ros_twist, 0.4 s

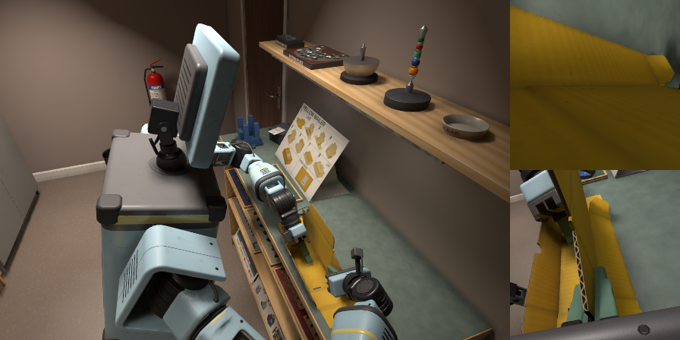R 446 -125 78, 1 86 -52, 100 0 2, 3. L 417 -21 16, 22 -65 -73, -9 -75 65, 0. Base. Camera 79 -664 848, 21 81 -55, 96 -27 -3

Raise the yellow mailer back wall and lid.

right_twist: {linear: {x: 0.053, y: -0.001, z: 0.032}, angular: {x: 0.01, y: 0.28, z: 0.01}}
right_gripper: {position: 0.030}
left_twist: {linear: {x: 0.000, y: 0.000, z: 0.000}, angular: {x: 0.00, y: 0.00, z: 0.00}}
left_gripper: {position: 0.000}
cmd_vel: {linear: {x: 0.000, y: 0.000}, angular: {z: 0.000}}
